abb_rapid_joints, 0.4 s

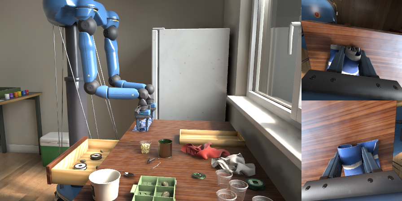R joints -12 -4 92 0 -88 -77, 398 -148 764, -1 -1 -100, -100 1 1, 49. L joints -20 -2 90 0 -88 -71, 397 100 764, -1 0 -100, 100 -1 -1, 36. Torso joints 737. Base. Camera 715 -1664 1215, -17 97 -17, 99 17 0
T_ROB_R: MoveAbsJ [-12.2,-4.0,91.7,-0.3,-88.1,-77.3], vmax, fine, tool0;
T_ROB_R: g_MoveTo 48.9;
T_ROB_L: MoveAbsJ [-19.7,-2.0,89.6,0.5,-88.2,-70.9], vmax, fine, tool0;
T_ROB_L: g_MoveTo 36.1;
Set_torso [737.2];
Set_base [0.0,0.0,0.0];

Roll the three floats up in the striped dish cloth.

T_ROB_R: MoveAbsJ [-12.2,-3.6,91.2,-0.3,-88.1,-77.3], vmax, fine, tool0;
T_ROB_R: g_MoveTo 38.8;
T_ROB_L: MoveAbsJ [-19.6,-1.6,88.7,0.5,-87.6,-71.1], vmax, fine, tool0;
T_ROB_L: g_MoveTo 24.3;
Set_base [-0.1,0.0,0.0];
